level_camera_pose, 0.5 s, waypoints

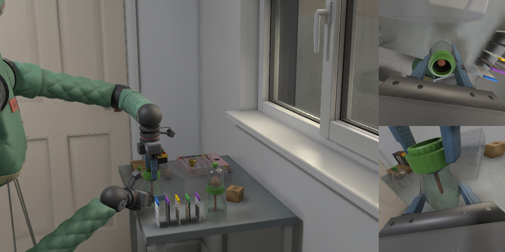R -144 672 1654, 53 26 80, 83 0 -55, 78. L -144 588 1653, 0 100 0, 35 0 -94, 60. Base. Camera 709, 0 25 97, 100 2 0
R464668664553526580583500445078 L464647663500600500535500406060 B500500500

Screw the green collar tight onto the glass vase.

R464668664553526580583500445070 L464647663500600500520500402054
